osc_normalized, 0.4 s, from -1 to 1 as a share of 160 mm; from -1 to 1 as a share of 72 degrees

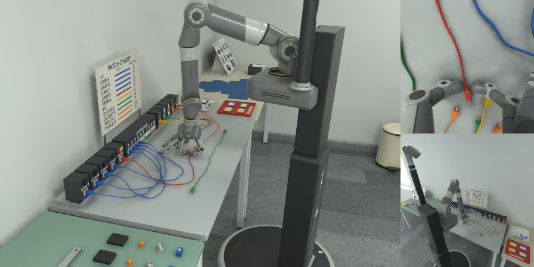R 449 133 4, 10 -7 -99, 93 36 7, 16, tips 0 -21 157, 30 125 157, 0 19 160, -30 125 157. Base. Camera -402 1521 820, 45 -80 -40, -87 -50 1

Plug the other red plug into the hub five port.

[0.000, 0.000, 0.000, 0.000, 0.000, 0.000, 0.93, 0.000, 0.038, 0.003, 0.000, 0.000, 0.000, 0.000, -0.030, -0.001, 0.000, 0.000, 0.000, 0.000, 0.000, 0.000]
